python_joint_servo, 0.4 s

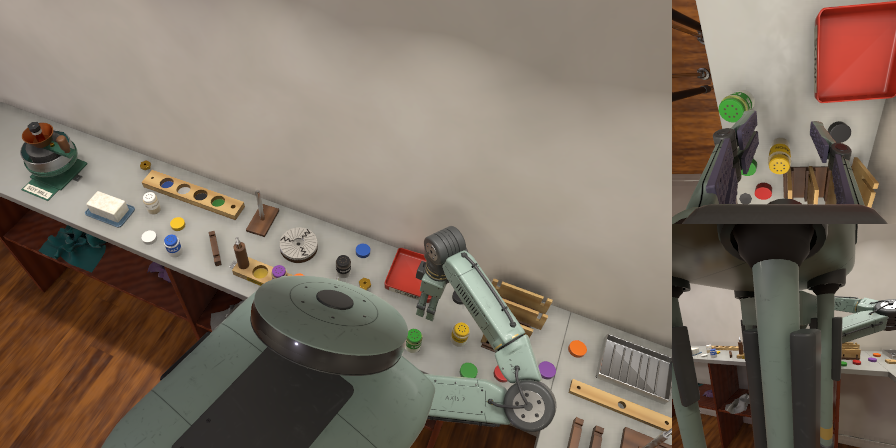R joints 71 104 -61 133 120 -100 -35, 525 -1 115, 0 1 -100, 97 23 0, 62. Torso joints 617. Base. Camera -181 -299 1405, 46 39 -80, 64 -77 -1
arm.servo_j([1.239, 1.807, -1.064, 2.322, 2.101, -1.753, -0.606])
arm.gripper.move(0.062)
torso.move(0.617)
base.move(0.000, 0.000, 0.000)

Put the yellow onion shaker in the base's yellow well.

arm.servo_j([1.479, 1.796, -1.156, 2.290, 2.017, -1.719, -1.043])
torso.move(0.618)
